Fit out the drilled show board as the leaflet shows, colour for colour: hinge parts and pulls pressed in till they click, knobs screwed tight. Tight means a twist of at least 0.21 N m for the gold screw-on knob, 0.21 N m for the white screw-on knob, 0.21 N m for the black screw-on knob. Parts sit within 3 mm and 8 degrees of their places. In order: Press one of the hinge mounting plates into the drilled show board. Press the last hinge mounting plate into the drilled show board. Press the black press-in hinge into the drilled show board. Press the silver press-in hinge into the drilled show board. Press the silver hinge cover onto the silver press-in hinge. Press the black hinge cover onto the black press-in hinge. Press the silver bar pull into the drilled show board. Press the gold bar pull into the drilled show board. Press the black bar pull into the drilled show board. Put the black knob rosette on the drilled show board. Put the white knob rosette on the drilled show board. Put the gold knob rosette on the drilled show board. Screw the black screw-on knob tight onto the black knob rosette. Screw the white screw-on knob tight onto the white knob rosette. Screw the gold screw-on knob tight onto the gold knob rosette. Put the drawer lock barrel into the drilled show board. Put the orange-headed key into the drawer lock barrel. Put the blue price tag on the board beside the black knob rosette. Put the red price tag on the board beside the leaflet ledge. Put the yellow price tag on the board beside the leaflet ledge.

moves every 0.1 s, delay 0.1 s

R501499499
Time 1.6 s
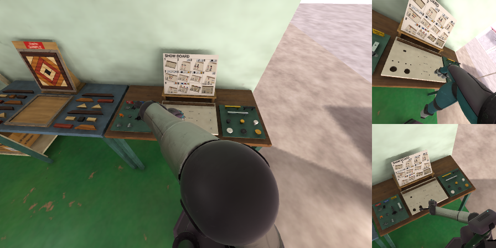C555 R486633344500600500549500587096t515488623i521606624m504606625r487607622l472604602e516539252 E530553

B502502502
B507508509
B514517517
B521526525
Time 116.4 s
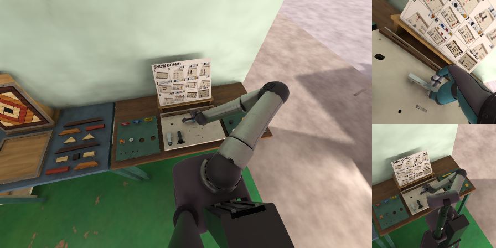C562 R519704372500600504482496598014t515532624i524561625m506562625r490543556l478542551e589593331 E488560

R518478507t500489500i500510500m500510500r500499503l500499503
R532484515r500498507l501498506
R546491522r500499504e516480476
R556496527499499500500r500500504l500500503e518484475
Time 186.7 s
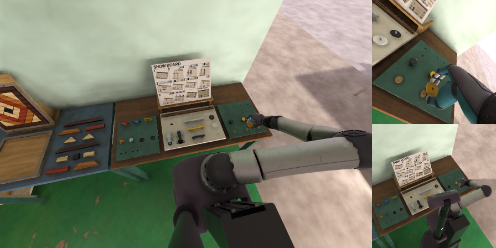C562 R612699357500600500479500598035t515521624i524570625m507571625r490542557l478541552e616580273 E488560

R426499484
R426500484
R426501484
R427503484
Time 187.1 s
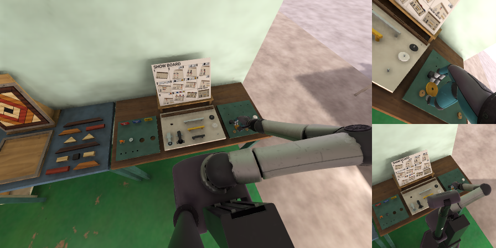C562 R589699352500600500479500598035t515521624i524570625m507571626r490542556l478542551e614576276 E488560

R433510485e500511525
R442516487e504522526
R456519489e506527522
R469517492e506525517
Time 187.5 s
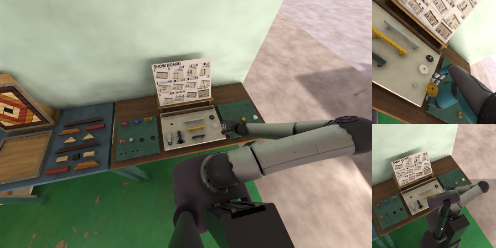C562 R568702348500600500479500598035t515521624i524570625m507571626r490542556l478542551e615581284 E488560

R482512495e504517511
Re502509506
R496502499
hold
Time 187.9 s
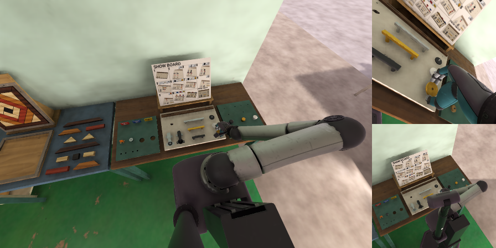C562 R563706346500600500479500598035t515521624i524570625m507571626r490542556l478542551e616585287 E488560

hold
hold
R499501499500500499500
R499503499501500498500
hold
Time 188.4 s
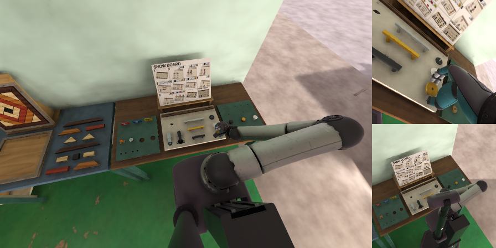C562 R562706346500600500479500598035t515521624i524570625m507571626r490542556l478542551e616586287 E488560

R499503499
R500503499
R500504499
R500504499
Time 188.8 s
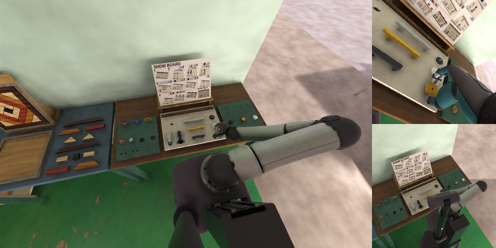C562 R562707346502600501479499598035t515521624i524570625m507571626r490542556l478542551e616588288 E488560

R499504499
R499505499
R499506500
R500506500
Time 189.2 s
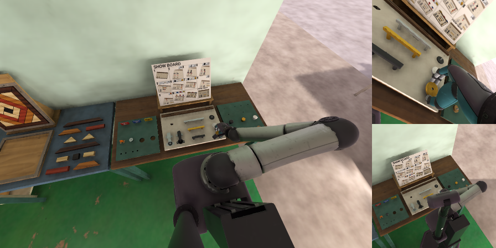C562 R562709346502600501479499598035t515521624i524570625m507571626r490542556l478542551e617590288 E488560

R500505500
hold
hold
hold
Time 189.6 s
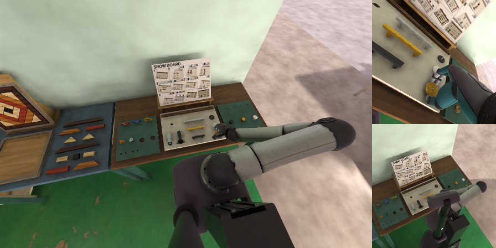C562 R562711346502600501479499598035t515521624i524570625m507571626r490542556l478542551e617591288 E488560

R499500499
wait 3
Rt501508499i499496499m499495498
Rt500503500i500499500m500498500
Rt500499500i500501500m500501500
Rt500497500i500503500m501504500
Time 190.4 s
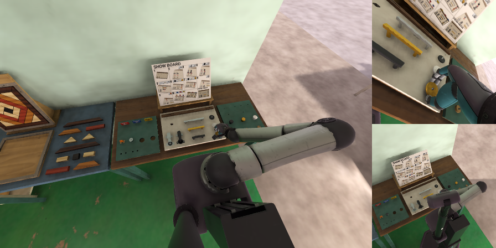C562 R562711346502600501479499598036t515520624i524571626m506571626r490542556l478542551e617591288 E488560

Rt500495500i500505500m500505500
Rt500492500i500511500m500509500r500500503l501498502
Rt500491500i500508500m500506500r500499504l500499503
Rt500493500i500507500r500500505l501498506
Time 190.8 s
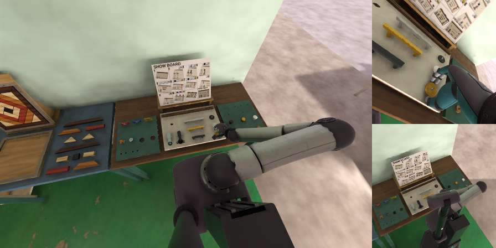C562 R562711346502600501479499598049t515514624i524578626m507579626r490542557l478541552e617591288 E488560

Rt500499500i500502500r500499504l500499504
Rt500503500i500499500r499500504
Rl500500502
R500498500r500500502
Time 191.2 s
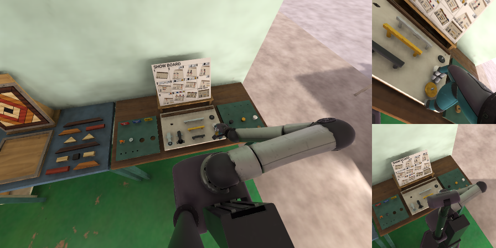C562 R562711346502600501479499598055t515511624i524581626m507580626r490541563l478539557e617591288 E488560

R500495500t500502500r500500502
R500484500l501500501e496483496
R501473500500499500500r500499501e491471494
R507467506500496500500r500499501l500500501e488461492
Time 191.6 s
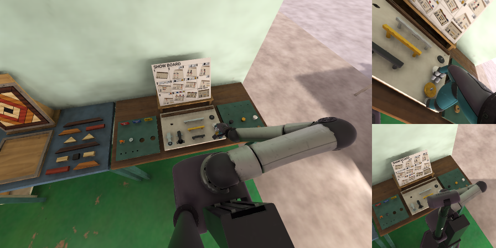C562 R562708346502600501479499598052t515513624i524580626m507580626r490541565l479540558e616587287 E488560

R515469513500491500500e486460492
R528478526500484500500e489471494
R540487537499477501500
R549494545499473501500
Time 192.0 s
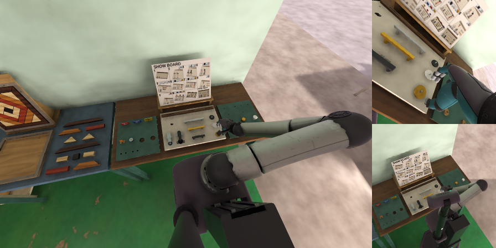C562 R568699352502600501468499595052t515513624i524580626m507580626r490540566l478540559e613577286 E488560

R553498547499471501500e506518507
R550504543499473501500
R544510537499477501500
R531515527499484500500
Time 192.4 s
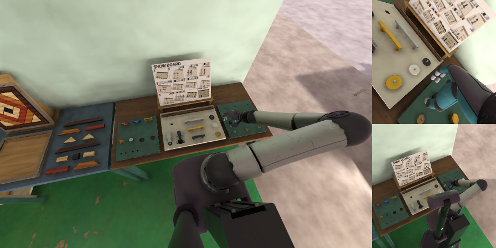C562 R584699366500600500441500581052t515513624i524580626m507580626r490540566l478540559e614584289 E488560

R520518517
R510514508
hold
R501502500501500500500
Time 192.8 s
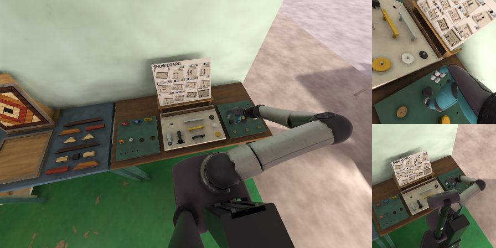C562 R591704372500600499433501574052t515513624i524580626m507580626r490540566l478540559e615590292 E488560

hold
hold
hold
hold
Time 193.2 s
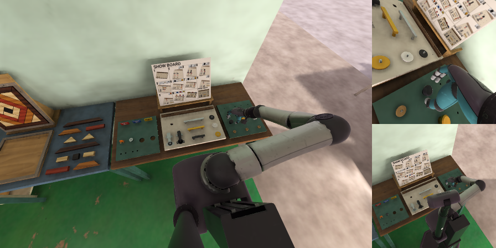C562 R591705372500600500433500574052t515513624i524580626m507580626r490540566l478540559e616591292 E488560

hold
R498499499
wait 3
R499506499t500505500i500495500m499494500
R499512499
R499516499i500495500
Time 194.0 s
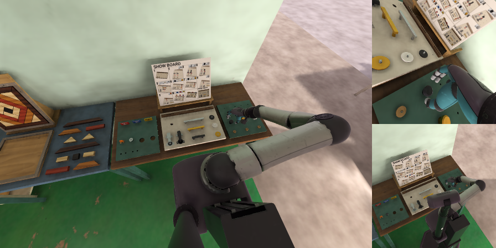C562 R591706372500600500433500574048t515515624i524578626m506578626r490540566l478540559e616592292 E488560

R500515499t500504500i500494500m500494500
R499511499t500504500i500494500m500495500
R499507499t500504500i500494500m500494500
Rt500504500i500494500m500494500
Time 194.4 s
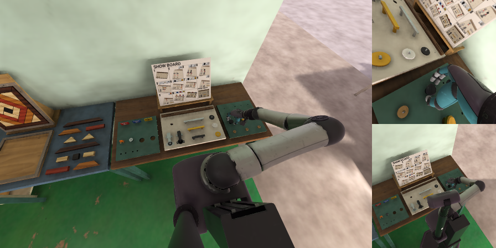C562 R591710372500600500433500574035t515520624i524571626m506571626r490540566l478540559e616596293 E488560

Rt500504500i500494500m500494500
Rt500504500i500494500m500494500
Rt500501500i500494500m500499500
Rt499500500i500496500
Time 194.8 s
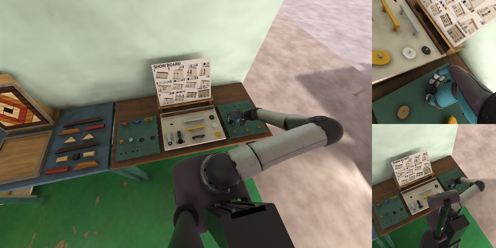C562 R591711372500600500433500574027t515523625i524564626m506566626r490540566l478540559e616596293 E488560

Rt500508499i499497499m500496498
Rt501515497i499495498m500493497r500500497l501500498
hold
Rt501515497i499493498m500492498r500500497l501501497
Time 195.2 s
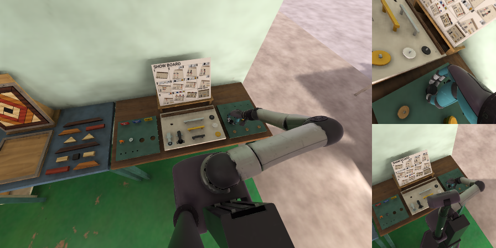C562 R591711372500600500433500574025t515524625i524563626m506565625r490540564l479540558e616596293 E488560

Rt501514497r500500497
R499498499l501500498
R499495499r500500497l500500498
R499485499
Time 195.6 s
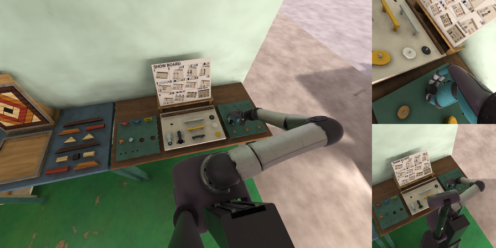C562 R591711372500600500433500574025t515524625i524563626m506565626r490540561l479540555e616596293 E488560

R498474500m500492497r500501497l500500498
R493465501
R488463502499498500500r500501497l500501498
R486470503499490500500
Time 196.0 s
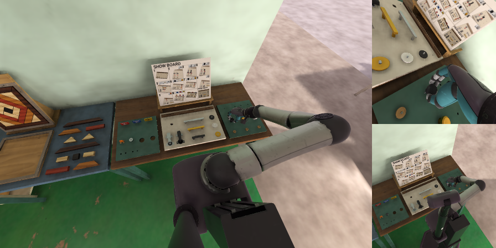C562 R589702373500600500433500574025t515524625i524563626m506565626r490541558l479540553e615588292 E488560

R485478503500480500500
R487486503500468500500r500501499l500501499
R488491503500460500500
R487494503500454500500t502516496i499493498r500501499
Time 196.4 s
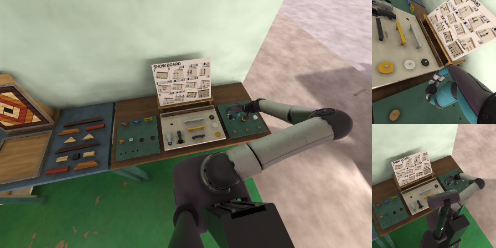C562 R585696374500600500414500551025t515524625i524563626m506565626r490542556l478542551e613588296 E488560

R486495503500452500500t502518495i499492497m499491496
R484496503500450500500t502519495i498491497m499490496r499501499
R482497503499450500500
R481498504499450500500
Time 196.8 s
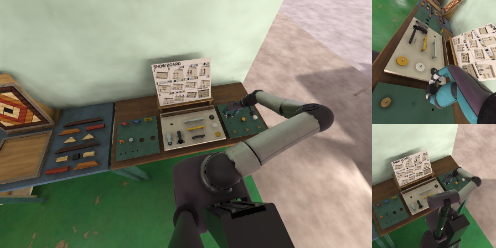C562 R581695375500600501400500500024t516524625i524563625m506564626r490543556l478542551e610593306 E488560

R480498504499450500500
R479498505499450500500
R478499505499450500500
R478499505500450500500
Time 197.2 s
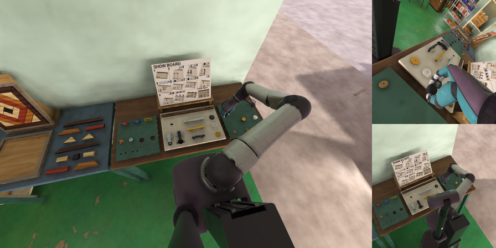C562 R574695377500600500415500447024t516524625i523563625m506564626r489543556l478542551e601597320 E488560

R479499504500451500500
R480499504500451500500
R481500504499450500500
R483501503499449500500e468500525
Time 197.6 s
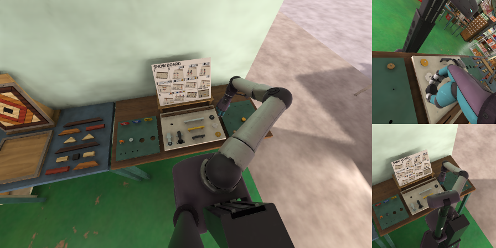C562 R568695378500600500456500410024t516524625i523563625m506564626r489543556l478542551e591598331 E488560

R483502503500451499500e470501524
R477507505500465499500
R470512507500480499500
R470515507t500519495
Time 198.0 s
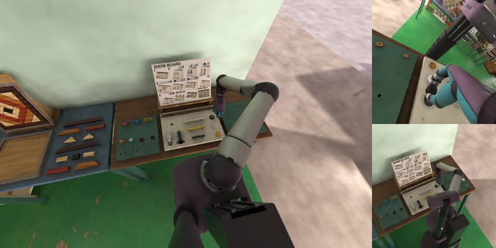C562 R562697380500600500498500400024t516524625i523563625m506564626r489543556l478542551e582600337 E488560

R475514506
R485509503
R492505501
hold
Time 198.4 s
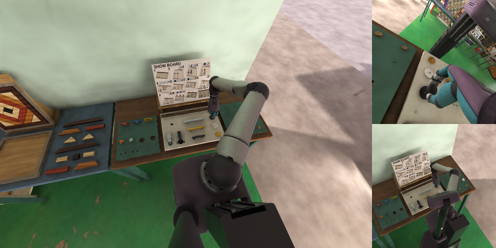C562 R555701382501600500500500400024t515525625i523563625m506564626r489543556l478542551e578603340 E488560

R499500499
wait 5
R501499499
hold
hold
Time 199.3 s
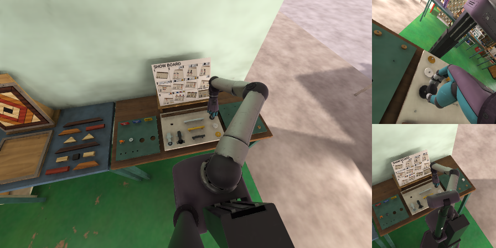C562 R555701382500600500500500400024t515525625i523563625m506564626r489543556l478542551e578603340 E488560

R501501498500500503500
R501503497499500505500
R501503498
R500503498
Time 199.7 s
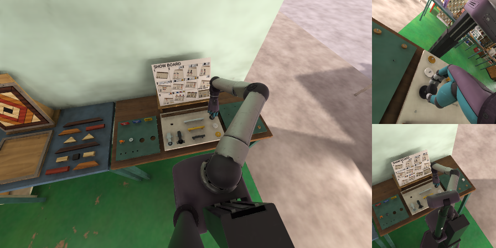C562 R556702382497600499500499400024t515525625i523563625m506564626r489543556l478542551e579604340 E488560

R500503499
R500503499
R500503499
R500504499
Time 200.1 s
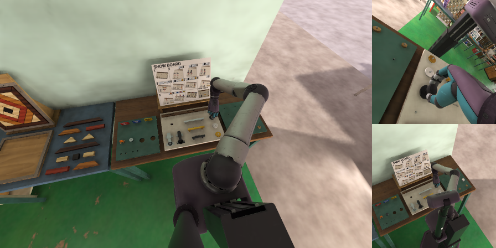C562 R556703382496600499500499400024t515525625i523563625m506564626r489543556l478542551e579605340 E488560

R500504499
R499504499
R499503499
hold
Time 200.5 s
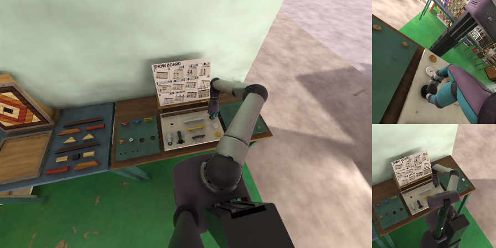C562 R556705382496600499500499400024t515524625i523563625m506564626r489543556l478542551e579606340 E488560

hold
R499500498500513500500
R499500498500528500500t500517496i499493498m500492497
R498500497500545500500t500516496
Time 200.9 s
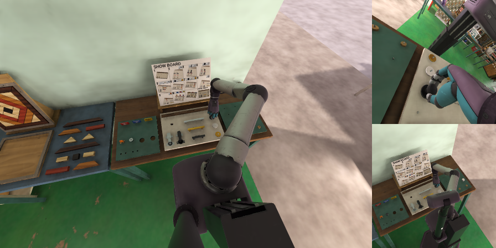C562 R556705382496600500489499401024t515524625i524563625m506564626r489543556l478542551e580606339 E488560

R498500497500558500500t500515496e536503475
R498500498500566501500i499494498m500493497
R497500498500570501500t500514497
R497500499500571501500i500495499m500493498
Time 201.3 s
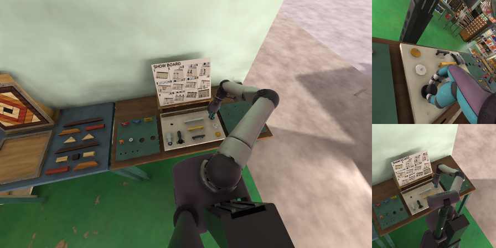C562 R555705381497600502430500429025t514524624i524562625m506564625r489543556l478542551e592606331 E488560

R497500500500572501500
R497500500500572501500
R498500500501572501500
R498500501501572500500
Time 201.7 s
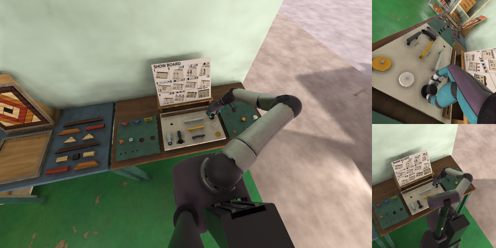C562 R554705382500600504400500500025t514523625i525562625m506564626r489543556l478542551e603599318 E488560

R498499501501573500500
R499500501501573501500
R499500501501572501500
R500500501501572500500t502515497i499497499m500495498
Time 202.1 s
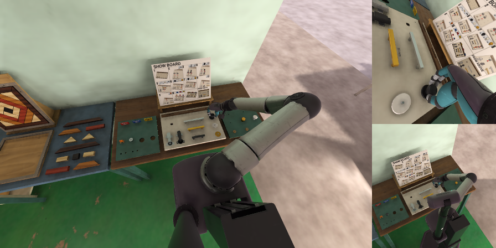C562 R553705383502600502430500571025t513523625i524561625m506564626r489543556l478542551e602586314 E488560

R501500501501572499500t503515497
R502499501501572499500t504515497e441471542
R503499500501572498500t505515497e440482542
R503499500500572498500
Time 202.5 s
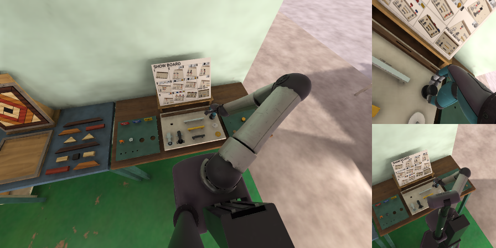C562 R554705384502600500502499600025t513523625i524561625m506564626r489543556l478542551e586576326 E488560

R503499499500572498500e447501537
R503499499499572498500
R502500498499572498500e465517528
R502500498499572498500
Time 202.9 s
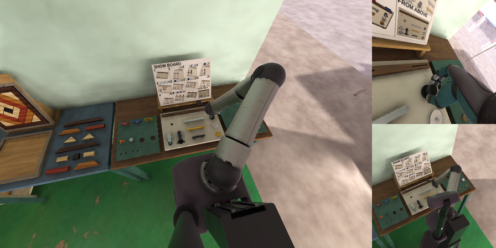C562 R556705384502600498572500569025t515522625i524561625m506564626r489543556l478542551e572577336 E488560

R501500497499572499500
R501499497499571499500
R501499497499571500500e493533515
R500499496499571500500
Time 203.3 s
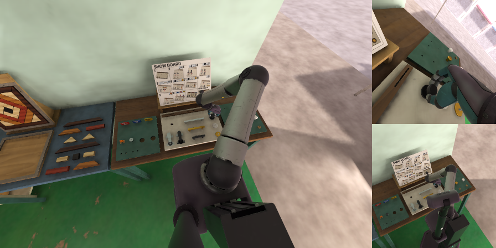C562 R556705383501600497600499497025t515523625i524562625m506564626r489543556l478542551e567586342 E488560

R500500496499572500500t503516496m500494498
R500500496499572500500
R500499497499572501500
R499499497499572501500
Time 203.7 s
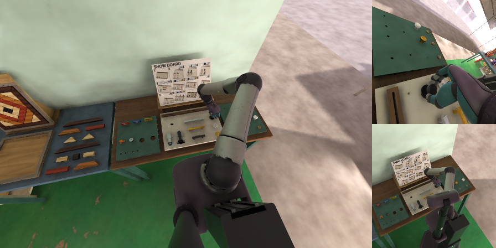C562 R556705382498600498568500427025t516524624i524563625m506565626r489543556l478542551e569596343 E488560

R499499497499572501500
R499499497500572501500
R499499497500570501500
R499499498500563501500e538514480
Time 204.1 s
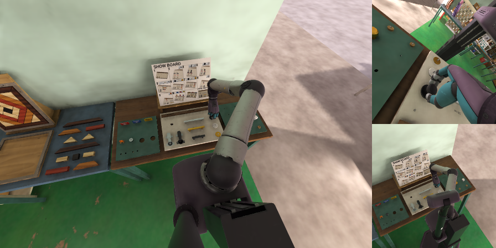C562 R556705381496600500496500400025t517524624i524563625m506564626r489543556l478542551e577603341 E488560

R499499498499552500500e536514479
R499499499499535500500
Rt501514497i499495499
hold
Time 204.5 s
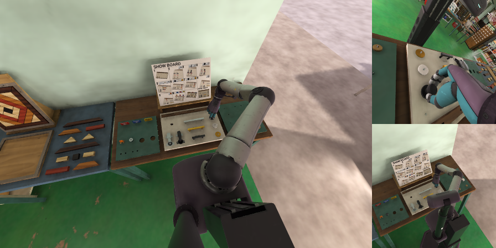C562 R555705381497600500452499412025t516524624i524563626m506565626r489543556l478542551e586606336 E488560

hold
Rt501510498i499496499m500495498
hold
R499500499501498500500t501508498i499497499m500496498
R500500499501487500500t500503500i500499500m500498500
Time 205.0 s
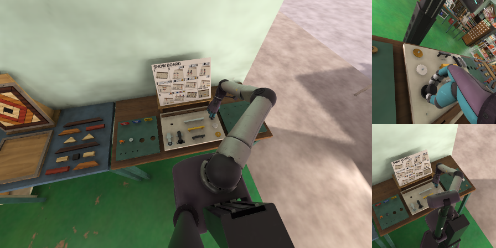C562 R555705381496600501451499413025t516524625i524563626m507565626r489543556l478542551e586606335 E488560

R500500499501473500500t500499500i500501500m500501500
R501500500500456500500t500497500i500503500m500503500
R501500500500442500500t500495500i500505500m500505500
R500499501500434499500t499496499i500508499m500507499r500498504l501498503
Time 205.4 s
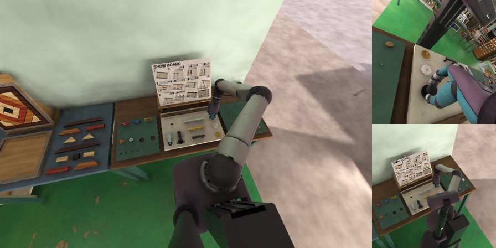C562 R556705381496600500489500401031t516521625i524566626m507568626r489543556l478542551e580606339 E488560

R500498501500430499500t499500500i500506500m500505500r500499504l500499503
R500498501500429499500t499503500m500502500r500498507l501498505
R500498501500429499500l500499502
R499498501500428499500r500500504l500500502
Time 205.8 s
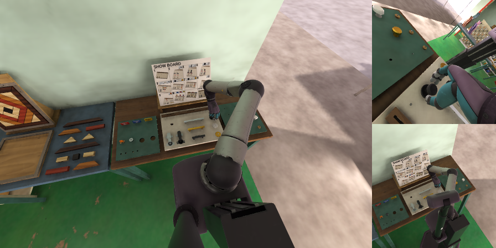C562 R556705382497600498561500421036t515521625i524572626m507572626r490541562l478540556e572599343 E488560

R499498501500428499500r500500502l500500502
R498499501500428499500r500500502
R498499500501429499500r500500502
R498499499501429500500l501500501
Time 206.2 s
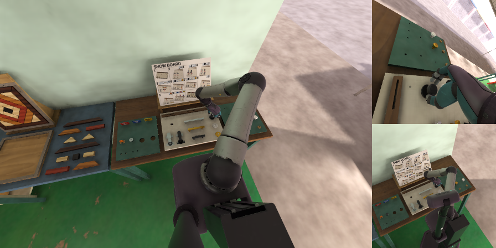C562 R556705383500600497599499488035t515522625i524572626m507572626r490541565l478540558e570589341 E488560

R497499499501429500500r500500501l501500501e510470484
R497499498500429500500
R497499497500429500500t499501500l500499501e523476477
R497499496500428500500
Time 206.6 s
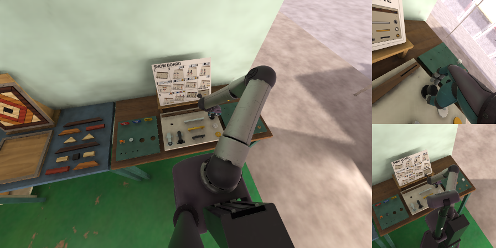C562 R555705384502600498578499562036t516521625i524572626m507572626r490541566l479540559e574580336 E488560

R498499496500428501500t499502499m500500499e537486469
R498499495500429501500e544493465
R499500495500429501500e551503461
R500500495500429501500
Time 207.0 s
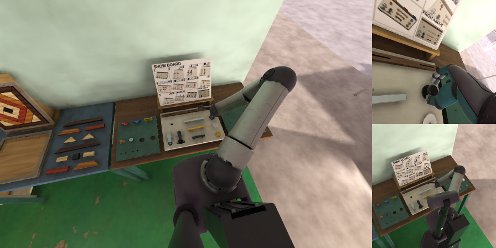C562 R554705383502600500511500599035t515522624i524572626m507572625r490541566l478539559e586576327 E488560

R501500495500428501500t499502500
R504500495500429501500
R506499496500429501500
R507499497500429501500t498503500e533547482
